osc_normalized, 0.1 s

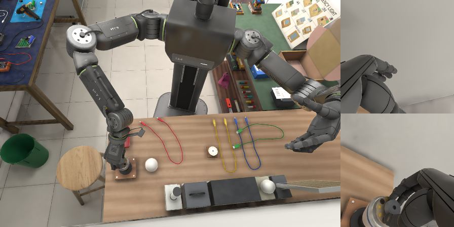R 613 -190 141, 0 0 -100, 100 -7 0, 20, tips 12 22 104, 20 54 106, 5 54 105, -9 34 55, -18 33 49. L 540 237 563, 15 -98 10, -94 -11 33, 81, tips 13 10 103, 18 -89 104, 3 -89 105, -11 -90 102, -24 -88 86. Base. Camera 767 1 898, -48 -6 -88, -22 97 6

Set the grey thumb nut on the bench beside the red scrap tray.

[0.004, 0.000, 0.000, 0.000, 0.000, 0.195, 0.89, 0.000, 0.009, 0.000, 0.005, -0.013, 0.001, 0.000, 0.000, 0.000, 0.000, 0.000, -0.009, 0.000, 0.000, 0.000, 0.000, 0.000, 0.000, 0.000, 0.000, 0.000, -1.00, 0.000, 0.000, 0.000, 0.000, 0.000, 0.000, 0.000, 0.000, 0.000, 0.000, 0.000, 0.000, 0.000, 0.000, 0.000, 0.000, 0.000, 0.000]
